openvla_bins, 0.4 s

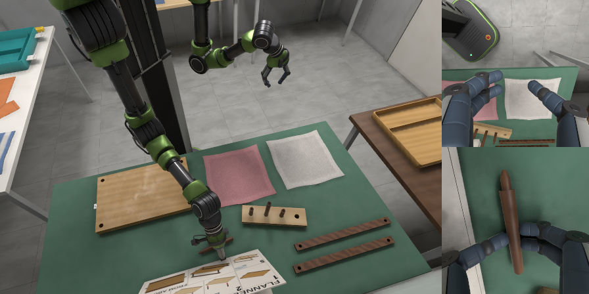R -13 374 936, 4 60 80, -36 -74 57, 12, tips 0 -17 129, 12 12 130, -12 13 130. L 234 -286 1079, 4 59 80, 99 -14 5, 36, tips 0 27 145, 12 -26 147, -12 -26 146. Base. Camera 1773, -4 -60 -80

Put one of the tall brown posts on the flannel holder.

128 125 124 128 130 131 0 128 128 128 128 128 128 128 128 128 128 128 128 128 128 128 73 128 128 128 128 128 128 128 128 128 128 128 128
